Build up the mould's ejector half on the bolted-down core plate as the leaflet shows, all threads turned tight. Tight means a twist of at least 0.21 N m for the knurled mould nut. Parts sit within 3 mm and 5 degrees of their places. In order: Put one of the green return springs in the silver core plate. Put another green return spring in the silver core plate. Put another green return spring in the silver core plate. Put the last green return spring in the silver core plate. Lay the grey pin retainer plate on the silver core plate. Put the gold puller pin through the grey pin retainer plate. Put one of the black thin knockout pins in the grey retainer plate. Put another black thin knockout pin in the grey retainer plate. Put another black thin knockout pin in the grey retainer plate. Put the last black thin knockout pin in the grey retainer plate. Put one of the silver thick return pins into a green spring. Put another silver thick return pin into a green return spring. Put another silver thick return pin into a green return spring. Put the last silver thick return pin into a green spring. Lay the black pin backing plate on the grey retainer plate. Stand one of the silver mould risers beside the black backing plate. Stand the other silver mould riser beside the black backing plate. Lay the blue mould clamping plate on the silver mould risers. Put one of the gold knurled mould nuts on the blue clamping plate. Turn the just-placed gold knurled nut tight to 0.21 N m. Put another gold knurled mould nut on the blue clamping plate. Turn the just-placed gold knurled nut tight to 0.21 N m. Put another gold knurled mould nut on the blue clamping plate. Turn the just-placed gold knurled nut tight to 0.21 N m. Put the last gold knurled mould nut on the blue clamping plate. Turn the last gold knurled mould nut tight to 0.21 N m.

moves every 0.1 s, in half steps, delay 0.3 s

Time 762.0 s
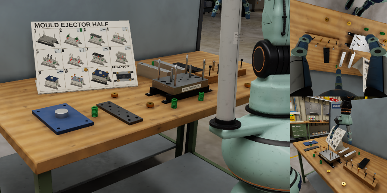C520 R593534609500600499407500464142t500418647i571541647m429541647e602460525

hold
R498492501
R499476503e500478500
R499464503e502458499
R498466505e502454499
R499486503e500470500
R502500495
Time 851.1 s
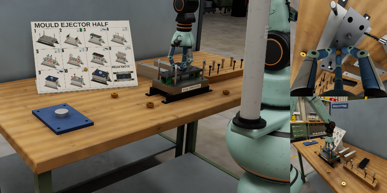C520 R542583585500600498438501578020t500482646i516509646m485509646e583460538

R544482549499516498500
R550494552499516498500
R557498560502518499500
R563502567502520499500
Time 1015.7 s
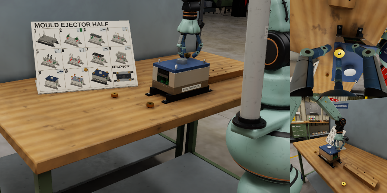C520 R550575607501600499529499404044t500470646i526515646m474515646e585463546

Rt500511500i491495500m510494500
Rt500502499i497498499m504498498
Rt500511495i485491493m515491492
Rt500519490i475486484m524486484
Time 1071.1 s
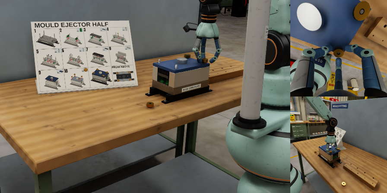C520 R566575588501600499576500566039t500473647i524514647m476514646e595455530

R501500502500382500500
R500500500498384501500
R498500501498382501500
R499500503500382500500
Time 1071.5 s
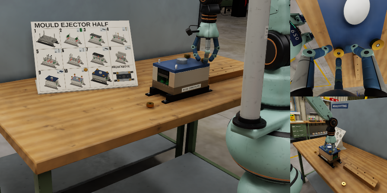C520 R567575588501600499496501600039t500473647i524514647m476514646e595455531

R498500501500382500500
R498500501498380501500
R498500501498380501500
R498500501500384500500
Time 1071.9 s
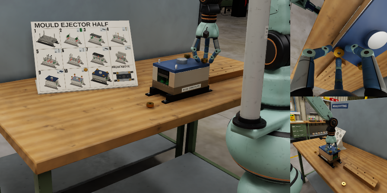C520 R567575589501600499420501560039t500473647i524514647m476514646e595455531

R497500499500382500500
R499500498500382500500
R499500498500380500500
R500500500500384500500
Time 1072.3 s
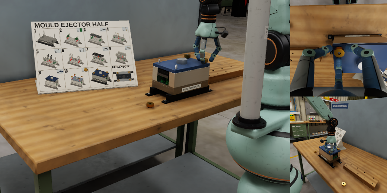C520 R566575589501600499403500475039t500473647i524514647m476514646e595455531

R500500500498380501500
R499500498498380501500
R499500498500392500500
R499500498500434500500
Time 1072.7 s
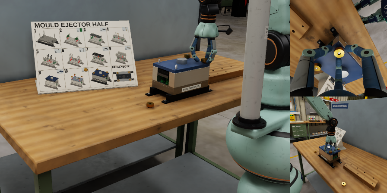C520 R566575589501600499460499408039t500473647i524514647m476514646e595455531

R500500500500476500500
hold
hold
Rt500505500i496497500m505497500
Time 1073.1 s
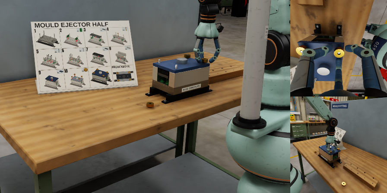C520 R566575588501600499522498403039t500473647i524514647m476514646e595455531

Rm509495500
Rt500505500i496497500m504498500
Rt500505500i495497500m504498500
Rt500505500i495498500m503498500
Rt500502499i496498498m503498499
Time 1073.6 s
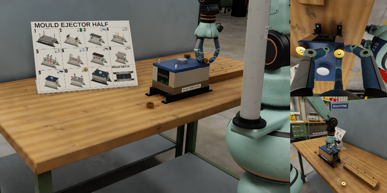C520 R566575588501600499523499403032t500476647i521512647m480512647e595455531

Rt500508495i487493493m512493493
Rt500511494i484491491m516491491
R500500500500508500500t500511495i484491491
R500498500500550500500t500514493i480488488m519489488
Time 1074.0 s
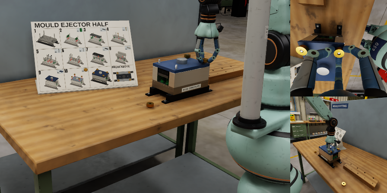C520 R566575588501600499523499403024t500481647i519511647m483510647e595455531

R501498502501594502500t500515492i479488487m520488487
R501498502500616500500t500517492i477487486m521486486
R501498502500618500500t500519490i474486483m524484483
R501498502502616499500t500522487i470484479m527482479
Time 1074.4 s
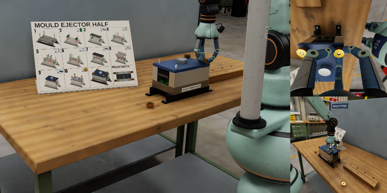C520 R566575588501600499507499400021t500482645i518510646m485509646e595455531

R503498501502618499500t500523487i469483478m528481478
R503498501500618500500i470483478
R503498501500620500500t500522487m527481479
R502498499500616500500i471483479
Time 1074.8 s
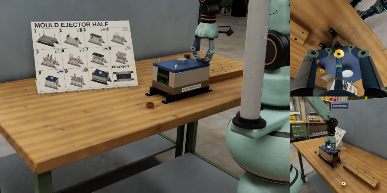C520 R566575588501600499427500432020t500482645i517510646m486510645e595455531

R502498499500618500500
R502498499500616500500
R502498499500620500500t500522488m526482480
R501498497500618500500
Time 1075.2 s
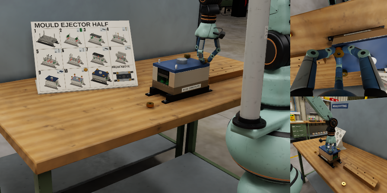C520 R566575588500600499401501515020t500482645i517509646m486509645e595455531

R501498497500618500500
R501498497500616500500
R501498497499616498500
R499498498499618498500i471484480m525481480
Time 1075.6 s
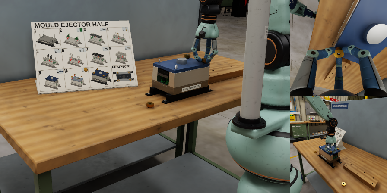C520 R566575588500600499450501587020t500482645i517509646m486509645e595455531

R499498498502618499500
R499498498502618499500
R499498498500618500500
R499498498500616500500
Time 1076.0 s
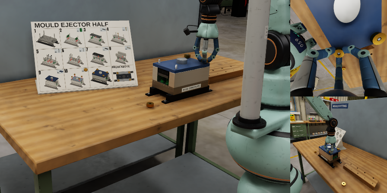C520 R566575588501600498536501593020t500482645i517509646m486509645e595455531

R497498499502620499500
R497498499502618499500
R498498501500618500500t500521488i473484481
R498498501500616500500
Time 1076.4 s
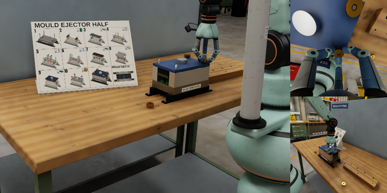C520 R566575588500600499595500531020t500482645i517510646m485509645e595455531

R498498501500610500500
R498498501500570500500
R498498501500524500500
Rt500519490i475485483m523482483
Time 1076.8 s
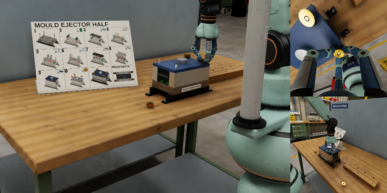C520 R566575588500600499584499445020t500482645i517509646m485509645e595455531

Rt500521489i473484482m524481482
Rt500517491i478487486m520485486
Rt500506497i492495496m507494496
Rt500499500i501500500m499501500
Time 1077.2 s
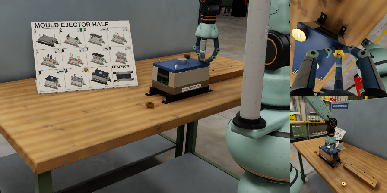C520 R566575588500600499562499422020t500482645i517509646m485509645e595455531

Rt500497500i502501500m498502500
Rt500495500i504502500m496502500
Rt500493500i505503500m493503500
Rt500494501i505503500m493503500
Ri503502501m495502501
R502500499500492500500
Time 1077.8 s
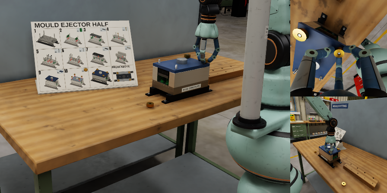C520 R566575588500600499563499422027t500479645i520511646m483511646e595455531

R502500499500450500500
R502500499500406500500i499500500
R502500499500388500500
R502500499500384500500
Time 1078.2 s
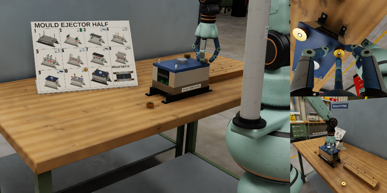C520 R566575588500600499564499424039t500473646i524514647m476514646e595455531

R502500499500380500500
R500500500500384500500
R501500502500384500500
R501500502498380501500
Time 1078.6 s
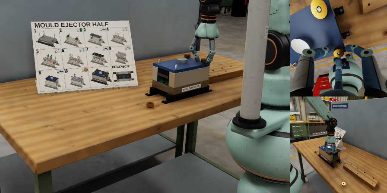C520 R566575588501600499600499493039t500473646i524514647m476514647e595455530

R501500502498382501500
R501500502500384500500
R501500502500384500500
R500500500500384500500
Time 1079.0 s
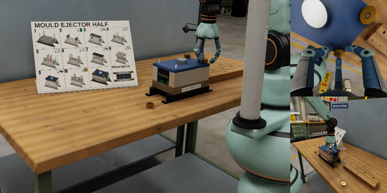C520 R566575588501600499568500574039t500473646i524514647m476514647e595455530

R501500502498382501500
R501500502498384501500
R498500501500380500500
R498500501500380500500
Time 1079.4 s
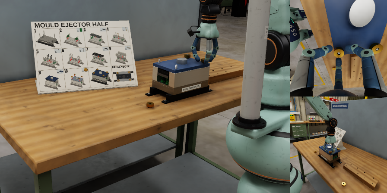C520 R566575588501600499485501599039t500473646i524514647m476514647e595455531

R498500501500384500500
R498500501500384500500
R497500499500384500500
R497500499500382500500
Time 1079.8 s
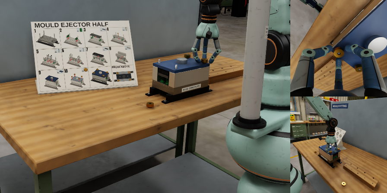C520 R566575588500600499413501550039t500473646i524514647m476514647e595455531

R500500500500382500500
R500500500500384500500
R499500498500384500500
R499500498500380500500
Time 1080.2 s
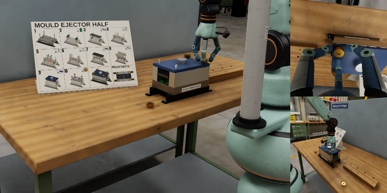C520 R566575588500600499407500464039t500473646i524514647m476514647e595455531

R499500498500384500500
R499500498500390500500
R500500500500432500500
hold
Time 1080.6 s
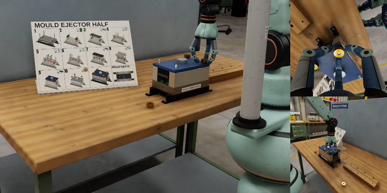C520 R566575588500600499469499405039t500473646i524514647m476514647e595455531

hold
hold
Rt500510500i495497500m509495500
hold
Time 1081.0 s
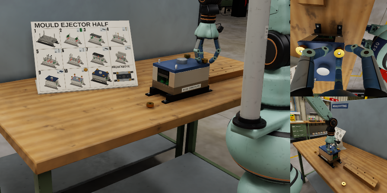C520 R566575588501600499522499403039t500473646i524514647m476514647e595455531

Rt500505500i495497500m505497500
Ri495497500m504498500
Rt500504499i496497498m505497498
Rt500511495i488493493m513493493
Rt500515494i484491491m516491491
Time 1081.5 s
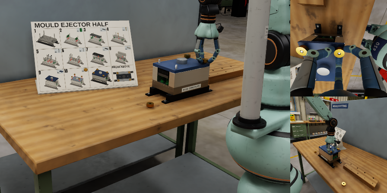C520 R566575588501600499522499402025t500480647i520512647m483510647e595455531

Rt500513494i486492492m514492492
R502498499500526500500i486492493
R500498500500574500500
R500500500500606500500i485492492m515491492
R501498502500616500500t500514493i483490490m516490490
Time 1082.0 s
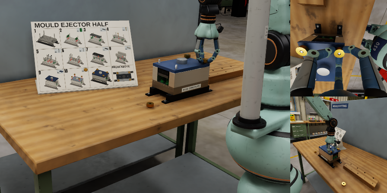C520 R566575588501600499522499402021t500482646i518510646m485509646e595455531

R501498502499618498500t500516492i481489489m518489489
R501500502499618498500i480489488m519488488
R501498502500616500500
R501498502502618499500t500516492
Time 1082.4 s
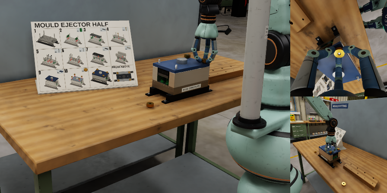C520 R566575589500600499454499411021t500482646i518510646m485509646e595455531

R501498502502616499500m519490489
R503498501500616500500
R503498501500620500500
R500498500502618499500
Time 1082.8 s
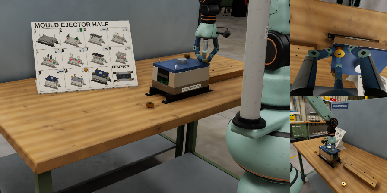C520 R566575589501600499402501481020t500482646i518510646m485508646e595455532

R500498500502616499500
R502498499500616500500
R500498500500618500500
R500498500502618499500
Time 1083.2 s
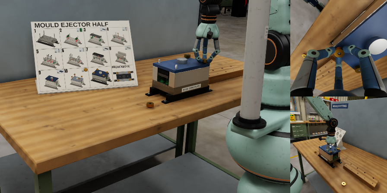C520 R567575589501600499424502565020t500482646i518510646m486508646e595455531

R500498500502618499500
R500498500502618499500
R500498500502618499500
R500498500502618499500
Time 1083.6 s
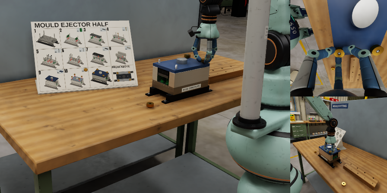C520 R567575588501600498503502600020t500482646i518510646m486508646e595455531

R501498502500620500500
R501498502500618500500
R500498500502618499500
R500498500502618499500
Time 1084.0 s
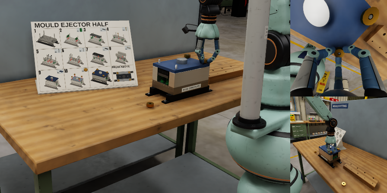C520 R566575588501600499580500560020t500482646i518510646m486508646e595455531

R501498502502616499500
R501498502500616500500
R501498502500592500500
R502498499499546498500
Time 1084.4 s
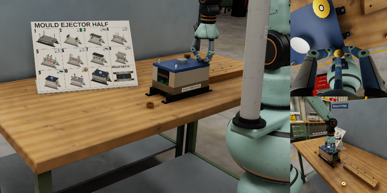C520 R566576588500600499597499475020t500482646i518510646m485507646e595455531

R502498499i481488489
hold
hold
Rt500508496i490494495m510495495
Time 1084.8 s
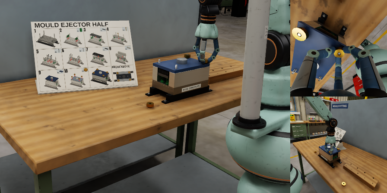C520 R566576588500600499563499422020t500482646i517510646m485507646e595455531

Rt500501500i499500500m501500500
Rt500498500i502501500m498501500
Rt500496500i503502500m497502500
Rt500493500i506504500m493505500
Rt500492500i506503500m492506500
Rt500495500i503501500m495504500
Ri501500500
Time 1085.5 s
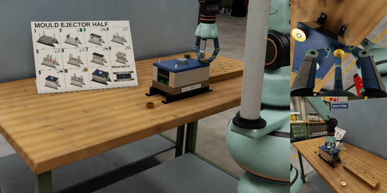C520 R566575588501600498563498422026t500479647i519511646m483508646e595455531

R500500500500474500500
R501500502500428500500
R503500501501396502500
R502500499499386503500
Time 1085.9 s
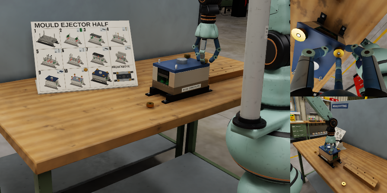C520 R566575588501600498563498422039t500472646i524514646m476513646e595455531

R502500499498386501500
R501500502500384500500
R501500502500384500500
R502500499500386500500
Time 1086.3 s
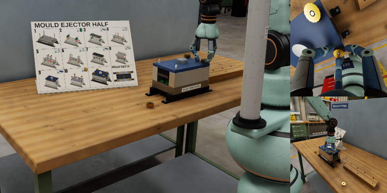C520 R566575588500600499598499479039t500472646i524514646m476514646e595455531

R502500499498384501500
R501500502498384501500
R501500502500384500500
R501500502500386500500
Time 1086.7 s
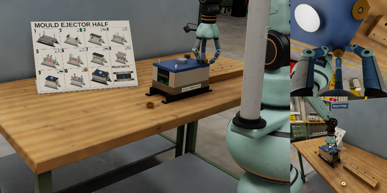C520 R567575588501600499579500561039t500472646i524514646m476514646e595455531

R501500502498384501500
R499500503498384501500
R498500501500388500500
R498500501500384500500
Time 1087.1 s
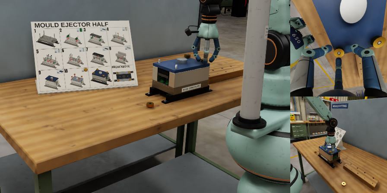C520 R567575588501600499504501600039t500472646i524514646m476514646e595455531

R498500501498384501500
R498500501498384501500
R498500501500384500500
R498500501500384500500
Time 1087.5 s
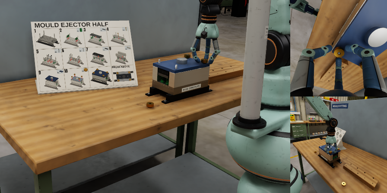C520 R567575589501600499426501567039t500472646i524514646m476514646e595455531

R499500498500384500500
R499500498500386500500
R500500500498386501500
R500500500498384501500
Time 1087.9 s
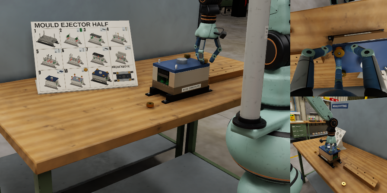C520 R566575589501600499401501485039t500472646i524514646m476514646e595455531

R499500498500384500500
R499500498501386502500
R499500498500412500500
R500500500500458500500
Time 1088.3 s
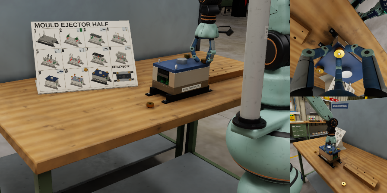C520 R566575589501600498448499415039t500472646i524514646m476514646e595455531

hold
hold
hold
Rt500511500i490495500m509495500
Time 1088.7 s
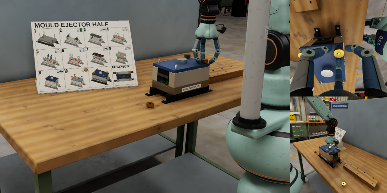C520 R566575588501600499507499400039t500472646i524514646m476514646e595455531

Rt500507498i491495497m509495497
Rt500503500i497499500m503498500
Rt500504500i501500500m501499500
Rt500511496i486492494m514492494
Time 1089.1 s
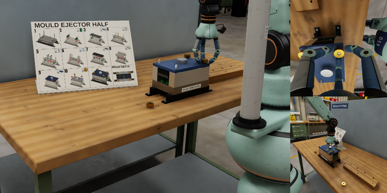C520 R566575588501600499507499400030t500477647i520512646m480512647e595455531

Rt500522488i472484482m528484482
Rt500528482i465480472m535480471
Rt500526483i467480473m533482473
R500498500500526500500t500525484
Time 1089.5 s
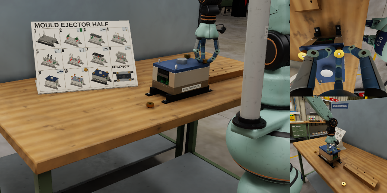C520 R566575588501600499507499400021t500482646i517510645m484509646e595455531

R502498499500570500500i467480473
R503498501500598500500
R502498499500606500500
R502498499502610499500
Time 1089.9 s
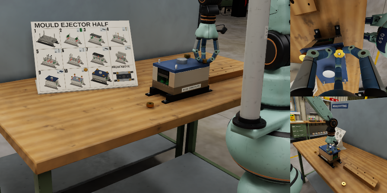C520 R566576588501600499492499400019t500483645i517509645m485507645e595455531

R502498499502610499500
R502498499500608500500
R502498499500610500500
R502498499500610500500i466480473m533484474
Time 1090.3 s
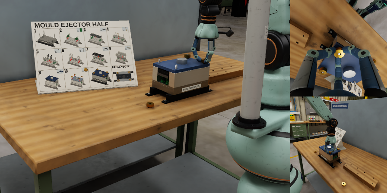C520 R566576589501600499422500437019t500483645i517509645m485507645e595455531

R501498497500610500500
R501498497500608500500
R499498498502612499500
R499498498501610497500
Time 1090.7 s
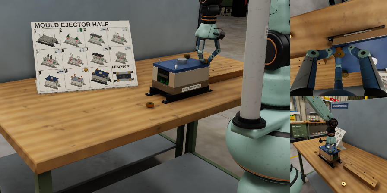C520 R566576588500600499401501514019t500483645i517509645m485508645e595455531

R499498498500608500500
R499498498500596500500
R499498498500568500500
R500498500500552500500
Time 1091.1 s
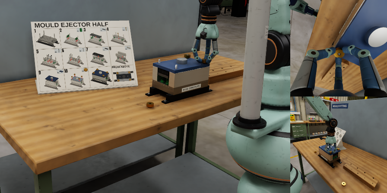C520 R567576588501600499445502583019t500483645i517509645m485508645e595455531

R498498501500546500500
R497498499500540500500
R497498499502532499500i464483472m530482475
R497498499502526499500
